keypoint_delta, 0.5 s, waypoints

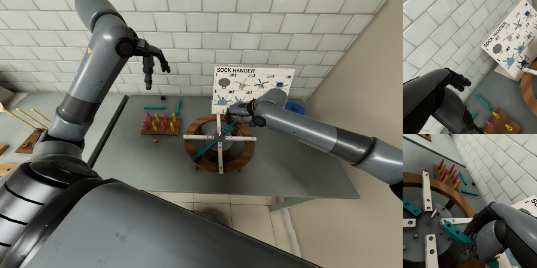R 146 494 416, -2 100 4, -71 -4 71, 11, tips 17 33 124, 25 61 124, 6 60 125, -14 42 56. L -162 287 466, 0 100 1, -36 1 -93, 96, tips 17 13 122, 29 -106 123, 6 -107 125, -13 -40 67. Base. Camera 1445, 0 81 58, 100 0 0

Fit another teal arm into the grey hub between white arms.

R500518498495499509511500492t501512496i500496499m500495498r500500500 L500500500t500500500i500500500m500500500r500500500 B500500500
